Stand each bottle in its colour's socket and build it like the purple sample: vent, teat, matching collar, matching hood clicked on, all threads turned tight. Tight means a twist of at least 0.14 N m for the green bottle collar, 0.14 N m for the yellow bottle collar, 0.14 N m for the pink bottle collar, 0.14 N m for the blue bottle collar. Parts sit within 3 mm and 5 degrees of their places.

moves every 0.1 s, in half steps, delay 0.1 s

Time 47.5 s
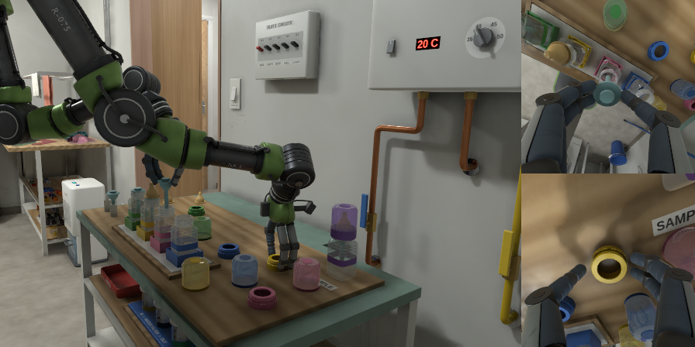C510 R513591479500600499537499407061t500460645i512539647m488538646e441509440 L445552499500600503587501450033t500526645i512475646m488475646e346519516

Ri500495500 L496570501
R498502499t500505500i500495500m500495500 L496556501
Rt500505500i500495500m500495500 L498540499
Rt500505500i500495500 L498524499
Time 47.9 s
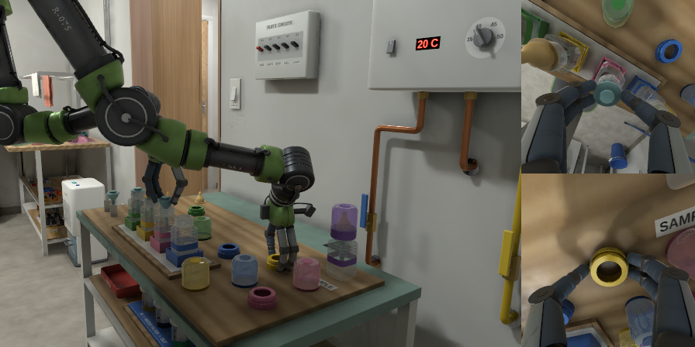C510 R513592479500600499537499407050t500466645i512533647m488533646e441509441 L445562499500600503587501450033t500526645i512475646m488475646e344520516

Rt500500501i500499500m500500501 L498514499
Rt500503500i500498500m500498500
Rt500505499i500497499
Ri500496499m500496499
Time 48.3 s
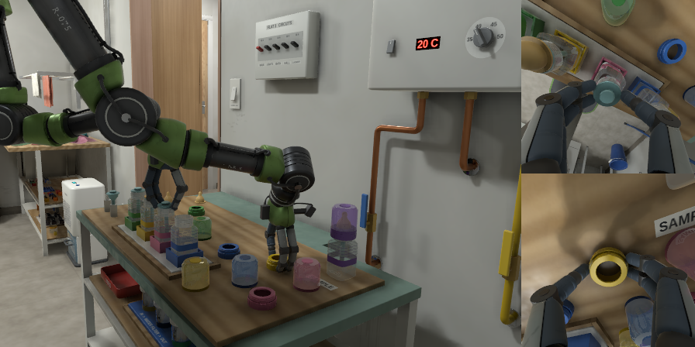C510 R513592479500600499537499407048t500467645i512533647m488532646e441509440 L445564499501600503587501450033t500526645i512475646m488475646e344520516

Rt500505499
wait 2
R496470501t500507499i500494499m500494499 Lt500498500i500502500m500502500
R493438502t500508498i500493499 L497498501t500499500i500501500m500501500
R480402510500504500500 L497496501t500502500i500498500m500498500
R459382520500510500500 L497490501t500503500i500497500m500497500
